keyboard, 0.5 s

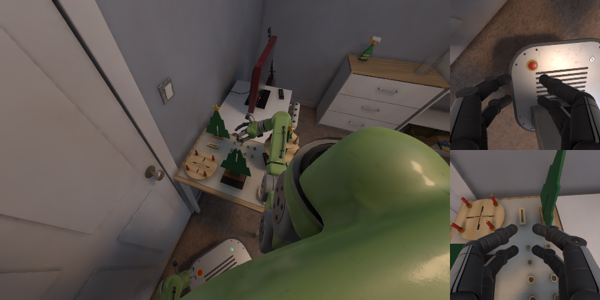R 69 622 576, -69 66 30, 40 0 92, 21, tips 18 -18 147, 18 19 147, -18 18 146, -18 -18 147. L -213 1090 -59, 5 100 8, 91 -8 42, 39, tips 18 28 147, 18 -28 147, -18 -28 147, -18 28 147. Base. Head -31 53. Camera 1571, 0 80 60, 100 0 0

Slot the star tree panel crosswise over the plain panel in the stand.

R> a29 f49 w86 k1 q3 l2
